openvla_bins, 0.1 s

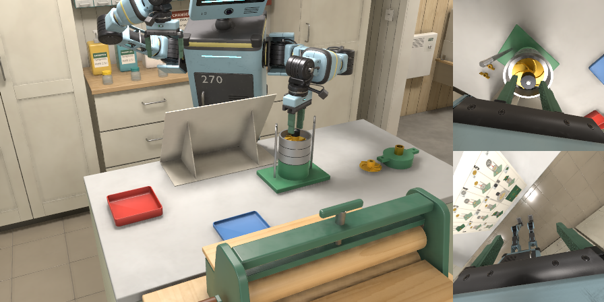R -226 -358 1600, 2 89 45, -98 -6 17, 110. L 236 -80 1475, 0 90 45, -64 34 -69, 45. Base. Camera 794, -2 -89 -45

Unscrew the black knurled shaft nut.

128 128 128 128 128 128 255 128 132 129 128 128 128 104 128 128 128
